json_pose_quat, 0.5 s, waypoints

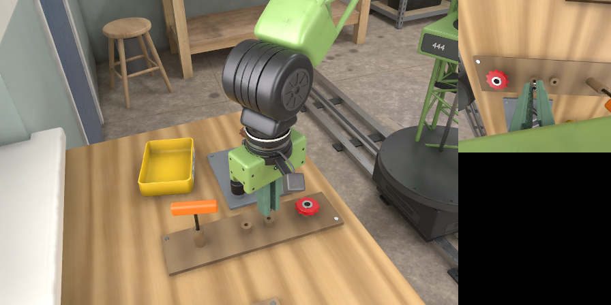R 1032 90 38, 0 0 -100, 100 -8 0, 9. Camera 1354 425 517, -48 -64 -60, -77 64 -7
{"arm": {"position": [1.032, 0.090, 0.038], "rotation": [0.000, 0.735, 0.678, -0.002], "gripper": 0.009}}

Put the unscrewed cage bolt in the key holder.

{"arm": {"position": [1.031, 0.090, 0.032], "rotation": [-0.001, 0.735, 0.678, 0.000], "gripper": 0.000}}
